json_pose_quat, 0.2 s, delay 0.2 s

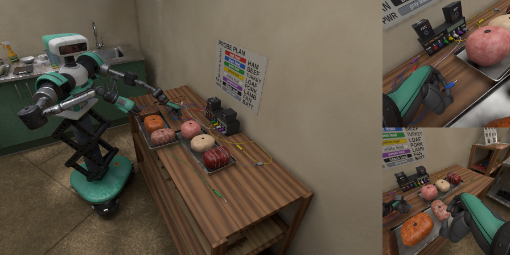R 539 -215 241, 18 56 -81, 94 -35 -3, 11, tips 17 28 106, 17 66 108, 6 44 74, -10 40 66, -21 39 60. L 701 33 37, 10 -26 -96, -92 -39 0, 0, tips 22 -36 106, 19 -56 108, 7 -45 62, -10 -44 55, -22 -42 50. Base. Camera 1046 -1261 905, -15 81 -57, 98 18 0
{"right": {"position": [0.539, -0.215, 0.241], "rotation": [0.190, -0.783, -0.538, -0.248], "gripper": 0.011, "thumb": [0.017, 0.028, 0.106], "index": [0.017, 0.066, 0.108], "middle": [0.006, 0.044, 0.074], "ring": [-0.010, 0.040, 0.066], "little": [-0.021, 0.039, 0.060]}, "left": {"position": [0.701, 0.033, 0.037], "rotation": [0.079, 0.825, -0.547, 0.115], "gripper": 0.000, "thumb": [0.022, -0.036, 0.106], "index": [0.019, -0.056, 0.108], "middle": [0.007, -0.045, 0.062], "ring": [-0.010, -0.044, 0.055], "little": [-0.022, -0.042, 0.050]}, "base": [0.000, 0.000, 0.000]}

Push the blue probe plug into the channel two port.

{"right": {"position": [0.540, -0.215, 0.241], "gripper": 0.012, "thumb": [0.017, 0.028, 0.107], "index": [0.018, 0.066, 0.108], "little": [-0.021, 0.039, 0.059]}, "left": {"position": [0.700, 0.033, 0.024], "rotation": [0.078, 0.825, -0.547, 0.115], "thumb": [0.019, -0.045, 0.100], "index": [0.021, -0.045, 0.102], "middle": [0.007, -0.046, 0.061], "ring": [-0.010, -0.044, 0.056]}}
